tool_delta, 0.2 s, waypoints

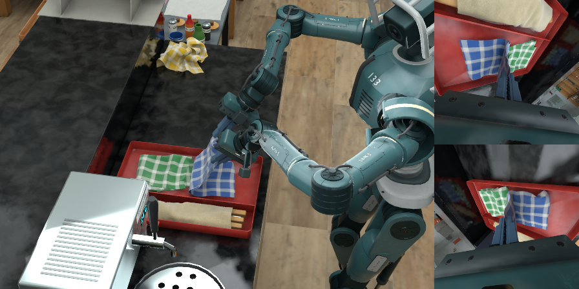R 16 1227 1401, -61 78 -17, 79 61 -4, 3. L 12 1230 1296, -56 76 32, -80 -60 3, 3. Base. Camera 1359, 1 67 74, 100 -1 0

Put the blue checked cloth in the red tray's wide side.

R499512501500500500501 L502489501500500500501 B500500500
